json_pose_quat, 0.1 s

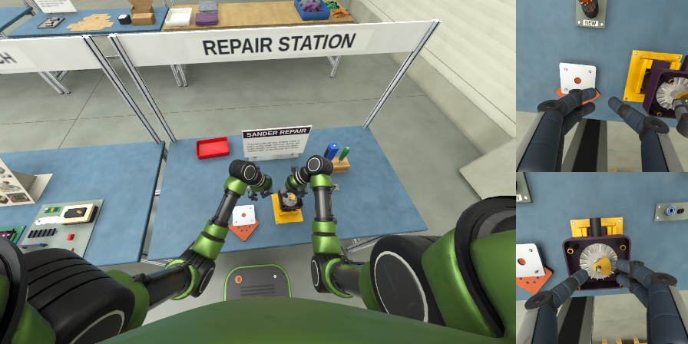R 450 -190 162, 0 -3 -100, 7 -100 3, 39, tips 0 -29 145, 12 28 147, -12 28 147. L 445 -36 182, 0 5 -100, 3 -100 -5, 17, tips 0 18 145, 12 -17 147, -12 -17 147. Base. Head -4 58. Camera 102 -5 944, 53 -4 -85, -7 -100 0
{"right": {"position": [0.450, -0.190, 0.162], "rotation": [0.014, 0.999, 0.037, 0.000], "gripper": 0.039, "thumb": [0.000, -0.029, 0.145], "index": [0.012, 0.028, 0.147], "middle": [-0.012, 0.028, 0.147]}, "left": {"position": [0.445, -0.036, 0.182], "rotation": [0.023, -1.000, -0.016, 0.000], "gripper": 0.017, "thumb": [0.000, 0.018, 0.145], "index": [0.012, -0.017, 0.147], "middle": [-0.012, -0.017, 0.147]}, "base": [0.000, 0.000, 0.000], "head": [-0.069, 1.013]}

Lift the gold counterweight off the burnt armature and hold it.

{"right": {"position": [0.450, -0.191, 0.148], "rotation": [0.014, 0.999, 0.041, 0.000], "thumb": [0.000, -0.028, 0.145], "middle": [-0.012, 0.027, 0.147]}, "left": {"position": [0.445, -0.037, 0.182], "gripper": 0.018}, "head": [-0.070, 1.013]}
